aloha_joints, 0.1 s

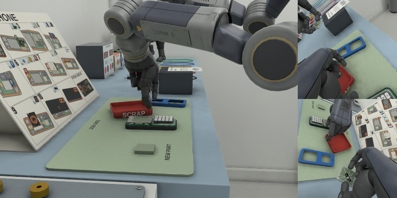R joints 59 51 -58 72 77 -88 -61, 499 -301 105, -8 4 -100, 46 89 0, 19, tips 16 23 107, 17 69 108, 6 45 63, -10 43 56, -22 42 51. L joints -29 38 5 60 32 -84 -62, 470 -112 44, -8 0 -100, -2 100 0, 43, tips 14 -7 118, 15 -87 120, 6 -43 74, -10 -40 66, -21 -39 60. Torso joints 678. Base. Camera 334 584 243, 20 -94 -26, -98 -20 -2
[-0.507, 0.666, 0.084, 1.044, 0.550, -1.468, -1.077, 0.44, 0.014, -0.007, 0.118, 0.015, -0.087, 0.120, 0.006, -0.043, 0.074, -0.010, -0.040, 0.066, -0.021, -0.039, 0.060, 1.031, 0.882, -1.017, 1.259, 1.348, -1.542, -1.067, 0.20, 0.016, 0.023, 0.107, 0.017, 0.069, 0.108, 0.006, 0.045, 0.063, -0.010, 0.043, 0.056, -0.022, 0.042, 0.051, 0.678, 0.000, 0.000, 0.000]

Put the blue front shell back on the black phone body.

[-0.576, 0.723, 0.061, 0.949, 0.550, -1.396, -1.058, 0.44, 0.015, -0.007, 0.118, 0.015, -0.087, 0.119, 0.006, -0.043, 0.074, -0.010, -0.040, 0.065, -0.021, -0.039, 0.060, 1.030, 0.881, -1.017, 1.260, 1.348, -1.542, -1.066, 0.04, 0.016, 0.028, 0.105, 0.018, 0.062, 0.105, 0.006, 0.045, 0.063, -0.010, 0.043, 0.056, -0.021, 0.042, 0.051, 0.678, 0.000, 0.000, 0.000]
